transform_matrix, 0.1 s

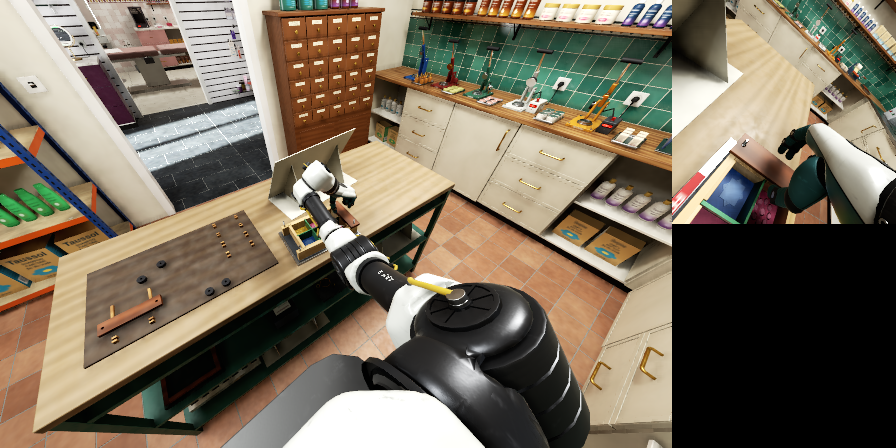R 542 -495 108, 0 -1 -100, -7 -100 1, 46, tips 15 17 124, 24 77 125, 6 77 125, -10 42 58, -22 41 53. Base. Head -40 46. Camera 56 -57 693, 53 -45 -72, -64 -77 0
matrix: 0.997 -0.074 -0.004 0.542 -0.074 -0.997 -0.005 -0.495 -0.003 0.006 -1.000 0.108; gripper: 0.046; thumb: 0.015 0.017 0.124; index: 0.024 0.077 0.125; middle: 0.006 0.077 0.125; ring: -0.010 0.042 0.058; little: -0.022 0.041 0.053
base: 0.000 0.000 0.000
head: -0.698 0.799

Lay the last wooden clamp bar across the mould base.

matrix: 0.975 0.221 -0.003 0.547 0.221 -0.975 -0.005 -0.447 -0.004 0.005 -1.000 0.117; gripper: 0.045; ring: -0.010 0.041 0.062; little: -0.021 0.039 0.058
